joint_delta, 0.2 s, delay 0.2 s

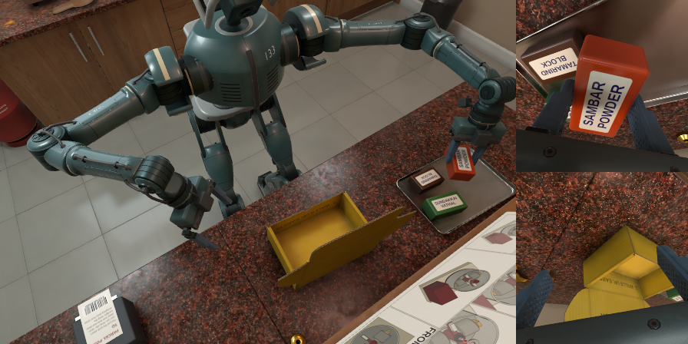R joints 96 72 -84 118 100 -69 -5, 444 -230 161, 30 40 -87, -79 62 1, 110. L joints 93 68 -89 76 97 -79 -27, 532 459 107, 24 -16 -96, 55 83 0, 54. Torso joints 262. Base. Camera 778 -242 849, -52 19 -84, 41 91 -5

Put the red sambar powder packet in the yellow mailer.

R499501499501499502500501 L528457483648458508761495 T501 B500500500
